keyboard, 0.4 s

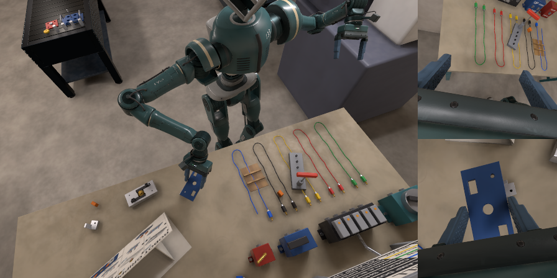R -126 901 311, -22 86 -45, -88 2 47, 63. L 550 704 786, -6 68 -73, -97 -23 -13, 110. Base. Camera 1025, -6 87 50, 100 7 0

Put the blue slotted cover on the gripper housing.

R> a95 f12 s20 e17 x10
